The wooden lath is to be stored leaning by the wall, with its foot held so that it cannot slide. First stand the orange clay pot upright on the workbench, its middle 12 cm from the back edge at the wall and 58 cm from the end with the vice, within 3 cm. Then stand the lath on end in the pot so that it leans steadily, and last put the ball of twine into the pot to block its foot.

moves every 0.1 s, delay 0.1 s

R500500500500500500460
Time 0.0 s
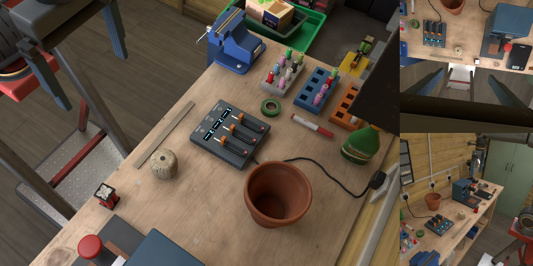C558 R453611349500600500444500417128e371545415

R507505500499497500460
R518512499498491500460
R530521498498485500500
R538528497497481500500
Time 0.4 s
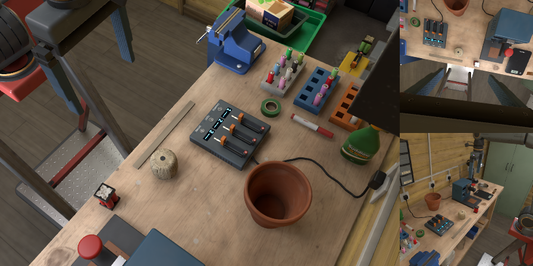C558 R458615349500600498452498412120e373545414

R543531496496479499460
R544531497496478499460
R545532497496478499460
R545532497496478499469
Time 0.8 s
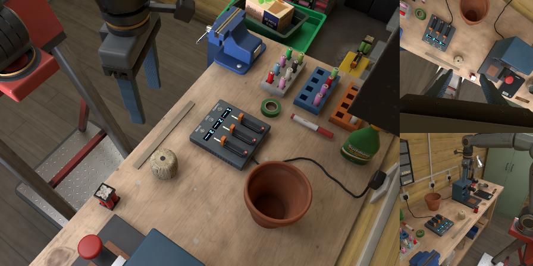C558 R476628348501600494481494402067e384547408

R545532497496477498500
R545531497496477498500
R545532497496478499500
R545532497496478499500
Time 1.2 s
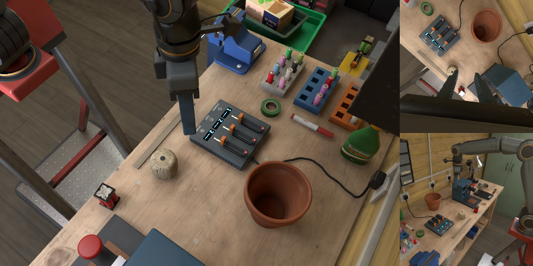C558 R497643347504599489518488402046e402553402

R545532497496478498500
R545531497496477498500
R545532497496478499500
R544534497496479499500
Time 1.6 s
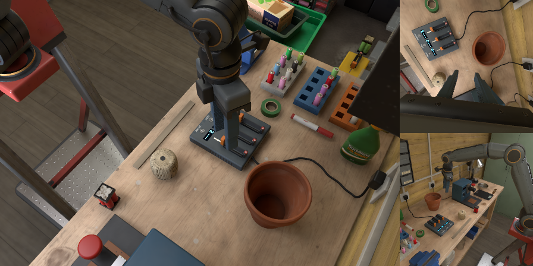C558 R514655346509599486545484412046e412559399

R537537496497483498500
R528539494497488498500
R518535494498493499500
R509526496
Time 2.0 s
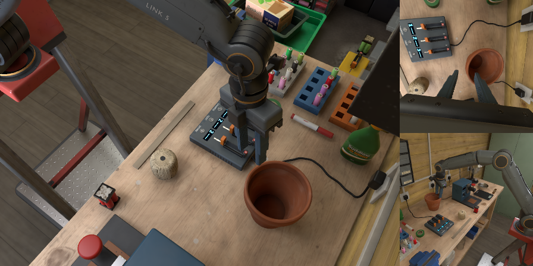C558 R528671344513598484563480425046e426568395

R503514497500499499500
hold
R500501499
R500500500
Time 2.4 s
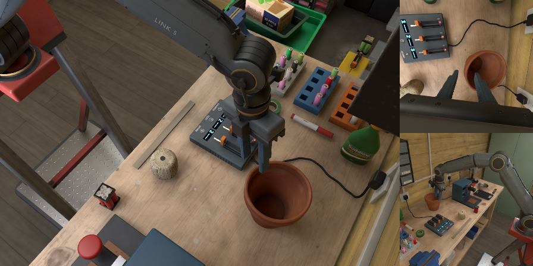C558 R530676343513598485564480426046e429571393

hold
R501507499
R502519498
R504532496
R506539495
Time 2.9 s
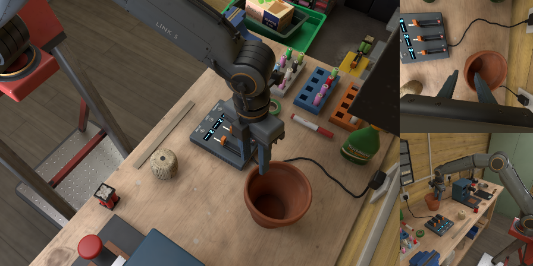C558 R530680343513598485564480426046e430573393

R506543494
R506542494
R505534495
R504524497
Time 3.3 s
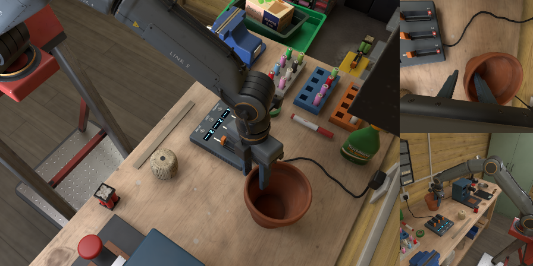C558 R533700340513598485564480426046e438583389

R501513498
R500506499
hold
R500500500500500500460
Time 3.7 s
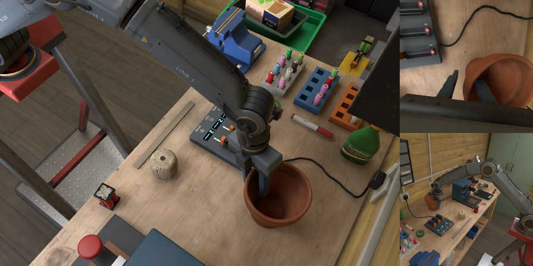C558 R533705340514598485564479426046e439584388

R500499500500500500460
R500500500500500500460
hold
R500500500500500500473
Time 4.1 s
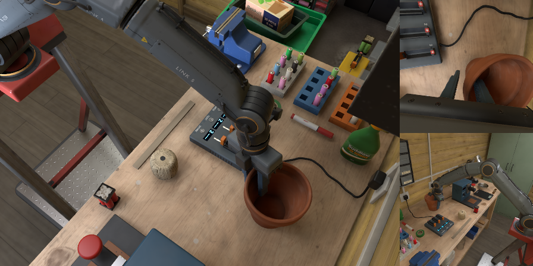C558 R533705340514598484564479426027e439584388

hold
R500500501500500500500
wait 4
R500488500
R502476498500499500500
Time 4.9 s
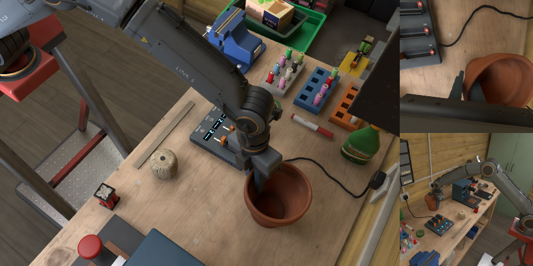C558 R534705340514598484564479426016e439584388

R513469488499497499500
R527472475496495496500
R533482471495494495500
R531495474496496495500
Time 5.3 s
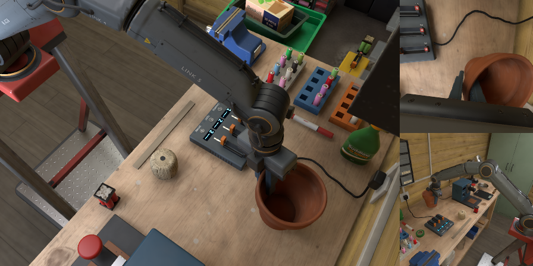C558 R542695332515598485569479431016e442589385

R523505481497498497500
R515506487
R508501493497500497500
hold
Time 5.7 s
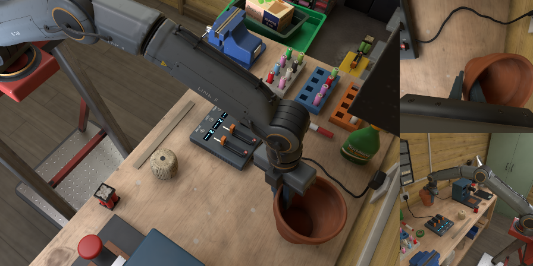C558 R549699327515598485570478432016e447598381

hold
R501494500497500497500
hold
R500495500497500497500
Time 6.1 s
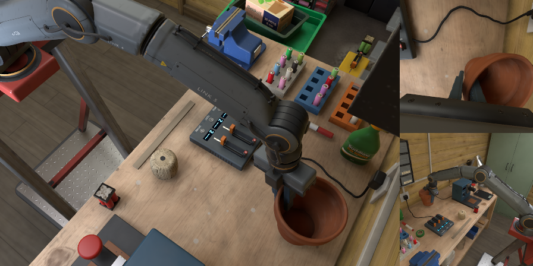C558 R549699327517597484570477432016e446598381

hold
hold
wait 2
R501495499
R502494499
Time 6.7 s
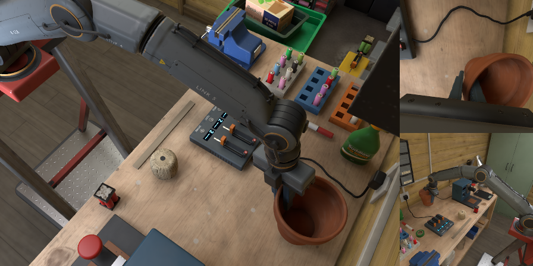C558 R549699327517597483570476432016e446597382

hold
hold
hold
R501502499
R501508498
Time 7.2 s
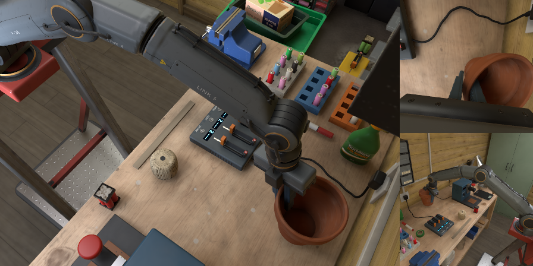C558 R549699327517597483570476432016e446597382

R500509498
R500504499
R501499500
hold
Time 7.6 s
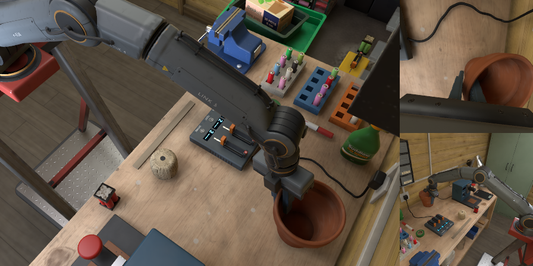C558 R549704326517597483570476432016e447599381

hold
R500495499
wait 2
R501499499500500500524
hold
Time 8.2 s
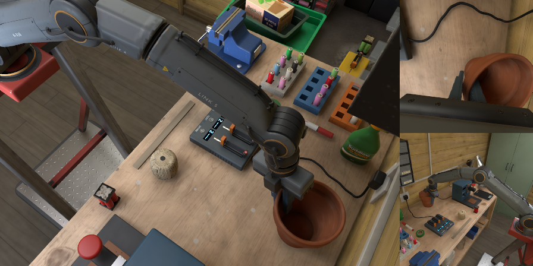C558 R549704326517597483570476432016e447599381

hold
hold
hold
hold
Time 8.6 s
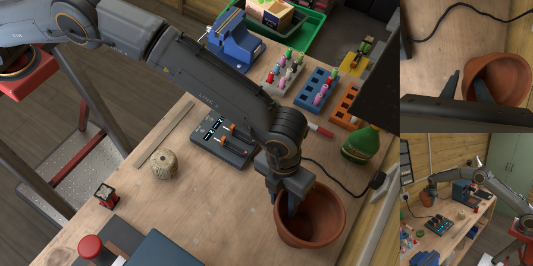C558 R550703326517597484570476432040e448600381

hold
hold
hold
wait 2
R499501501
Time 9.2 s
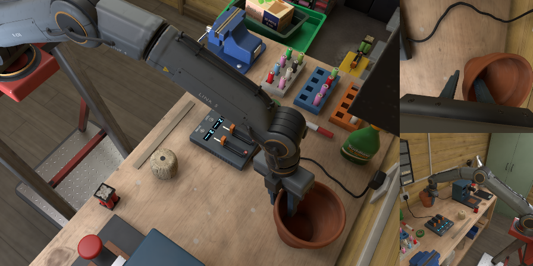C558 R550704326517597483570476433040e447600381

hold
hold
hold
R497487502
R495473505
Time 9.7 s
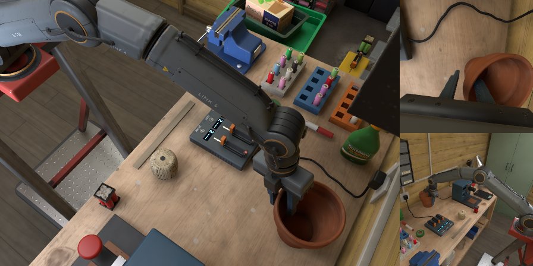C558 R549703326517597483570476432040e447598381

R493458508
R491454509
R488450512
R485454516500500502508
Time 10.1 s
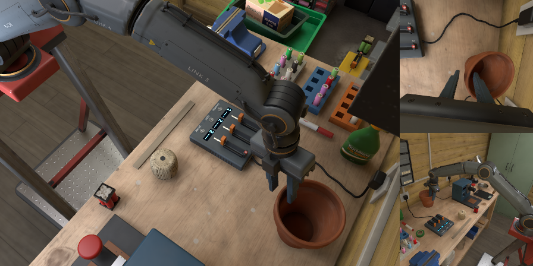C558 R546686330518597483570475433040e442590384

R478471526498499504500
R471491535497499507500
R467505540497499508500
R467510540497498508500
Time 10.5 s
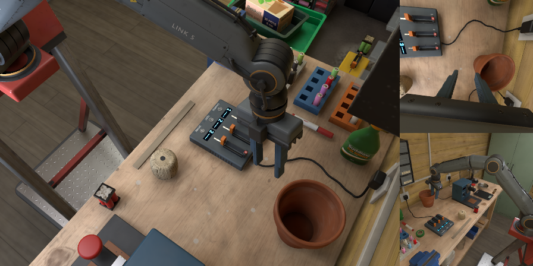C558 R535676342512597480572478434048e434577392

R466512541497498509500
R466513541497498509500
R466513541497498509500
R466512540497499509500
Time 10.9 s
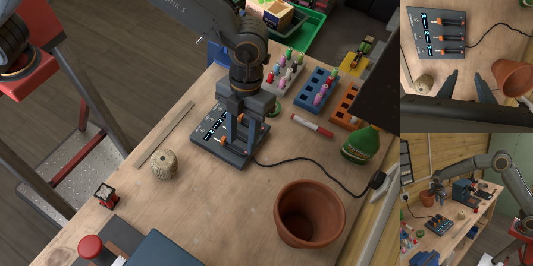C558 R521682359502597475576483437048e429569402

R467513540497499509500
R467513541497498508500
R467512542497498508500
R467511541497499508500
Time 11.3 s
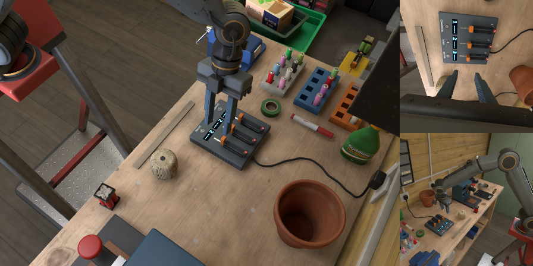C558 R506687376491595470579488440048e425564410

R466512541497499509500
R466513541497499509500
R467514540497498508500
R469516538497498508500
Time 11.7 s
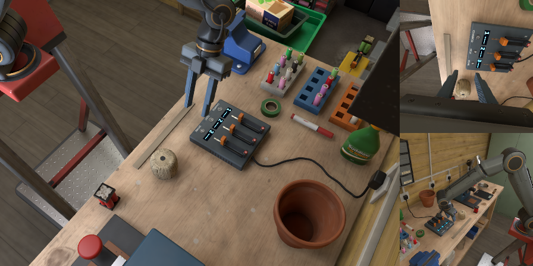C558 R492692393481591464581495442048e423562419

R475524531498499507500
R483532522499500505500
R490530511
R496522504
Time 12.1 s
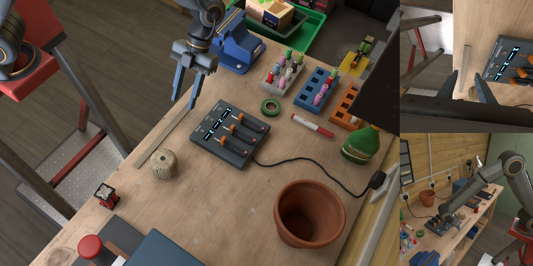C558 R482704405474588461583499444048e428566427

R499511500
hold
hold
hold
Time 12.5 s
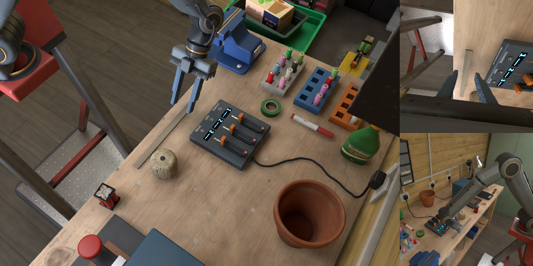C558 R482707405474588461583500444048e429567427

R500500500
R500505501
R499515501
R499520501
R499519501
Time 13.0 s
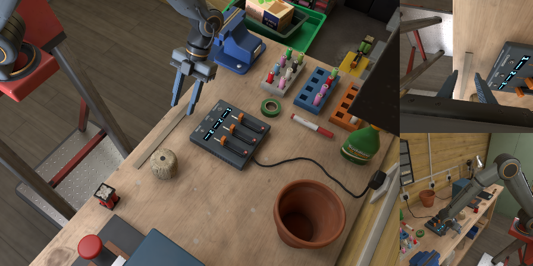C558 R482712406474588461583500444048e432570427

R499514501500499500500
R499511500
R500506500
hold
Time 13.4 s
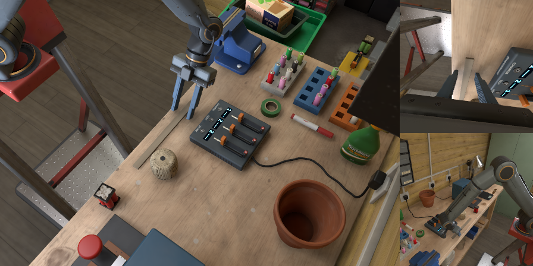C558 R481716406474588461583500444048e434571428

R500505500
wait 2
R500503500500500500460
R500501500501500500460
R500501500501500500460
hold
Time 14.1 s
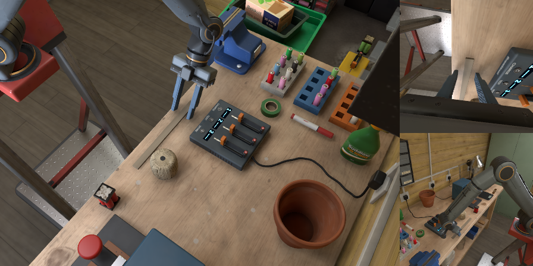C558 R481716406474588461583500444048e434571427

R500501500500500500500
R499501500500500500469
R499501500500500500500
hold
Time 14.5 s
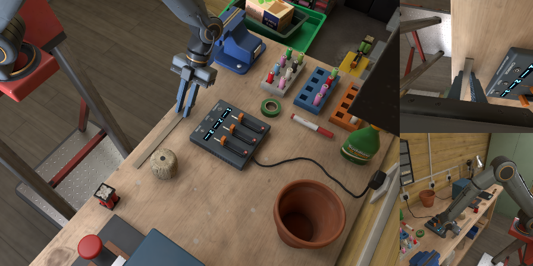C558 R481716406474588461583500444020e434571427

hold
hold
R500486500
R500471500
R501456498500501499500
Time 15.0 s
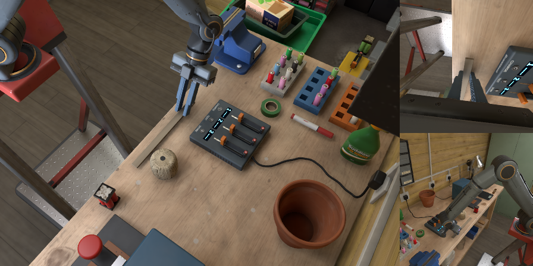C558 R482712406474588461583500444020e433570427

R504449495500502498500
R508446490501505495500
R513448484501507492500
R518452479502509490500
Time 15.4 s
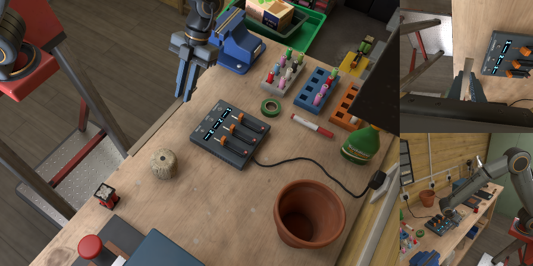C558 R484691403477590464580496440020e421561425

R521454476502511488500
R522456474502512487500
R522456474502512487500
R523456474502511487500
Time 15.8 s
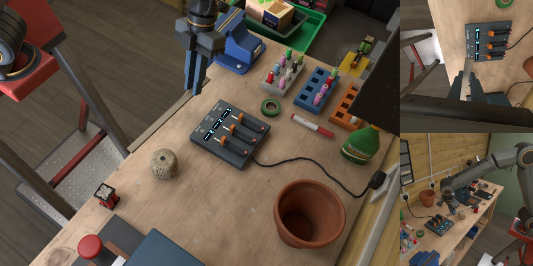C558 R494669391490595471565484426020e408554418

R524455474502511487500
R524456472502512486500
R525459471502512486500
R527462470502512485500
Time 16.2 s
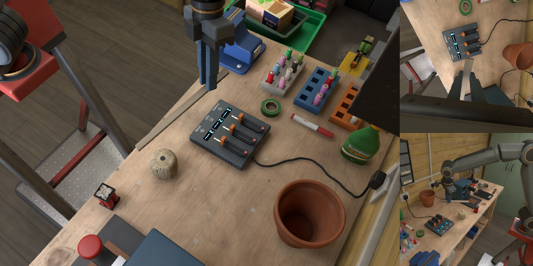C558 R503653381503597474550477416020e403552416

R528466469502513485500
R528470468502513485500
R530474468502512485500
R530478467502512485500
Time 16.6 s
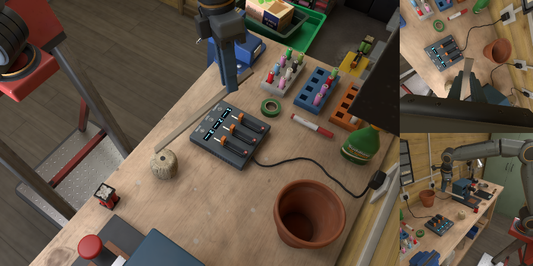C558 R517638367521595476525472407020e402552411

R531481466502513485500
R532485466502513485500
R532487465502512485500
R532490465502512485500
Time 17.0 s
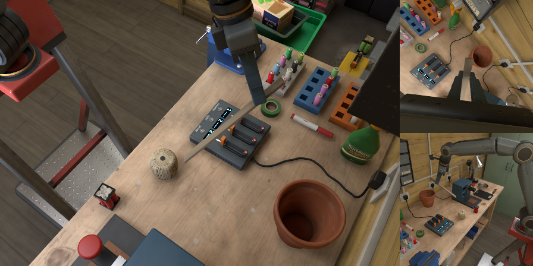C558 R529631354534591475504472404020e405554407

R533491465502513485500
R533492464502513485500
R533492464502512485500
R533492464502512485500
